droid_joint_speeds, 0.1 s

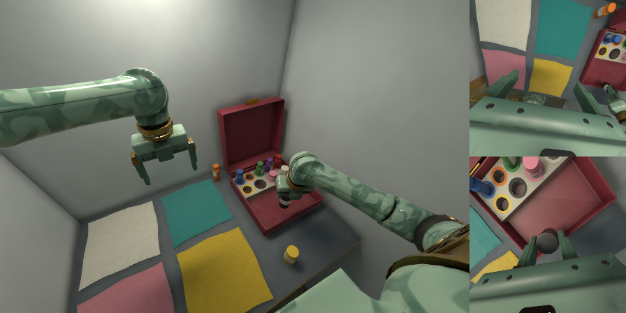R joints 5 52 -16 116 71 -106 88, 390 -381 152, 26 -11 -96, -42 -91 -1, 39. L joints 104 3 -101 75 135 -100 100, 474 -27 355, 0 0 -100, 0 -100 0, 110. Torso joints 449. Camera 110 -37 697, 68 -32 -66, -43 -90 0

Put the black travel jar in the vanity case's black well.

[0.76, -0.43, -0.20, -0.85, -0.01, 0.02, -1.00, 0.69, -0.01, 0.00, 0.00, 0.00, -0.01, 0.01, 0.00, 0.00, 0.004]
